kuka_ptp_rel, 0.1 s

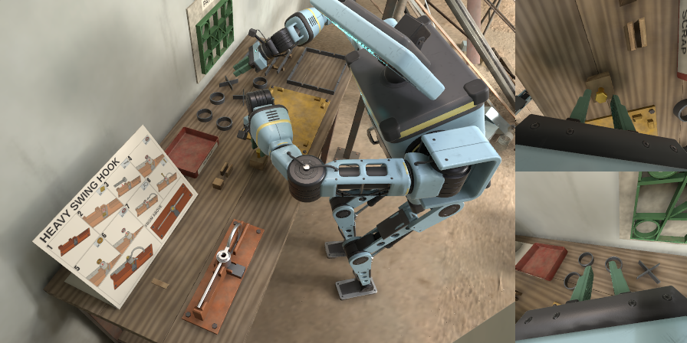R joints 97 93 -74 130 -139 49 61, 513 -440 168, 81 -7 -58, -8 -100 0, 30. L joints 111 -5 -85 76 -99 94 111, 474 -101 78, -1 0 -100, 50 -86 0, 36. Torso joints 383. Base. Camera 604 755 1001, -9 -63 -77, -99 14 1

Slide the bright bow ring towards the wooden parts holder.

; hold
